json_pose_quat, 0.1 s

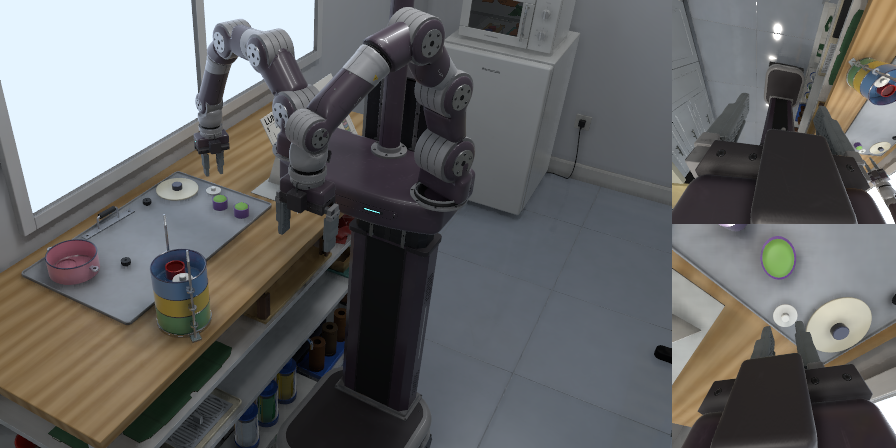R -78 -590 88, 1 0 -100, 83 -56 1, 32. L 409 57 387, 0 0 -100, 0 -100 0, 94. Base. Camera 1352 652 1174, -72 -41 -56, -51 86 4
{"right": {"position": [-0.078, -0.590, 0.088], "rotation": [0.002, 0.883, 0.470, 0.003], "gripper": 0.032}, "left": {"position": [0.409, 0.057, 0.387], "rotation": [0.001, -1.000, 0.000, 0.001], "gripper": 0.094}, "base": [0.000, 0.000, 0.000]}

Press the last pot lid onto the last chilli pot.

{"right": {"position": [-0.078, -0.590, 0.081]}}
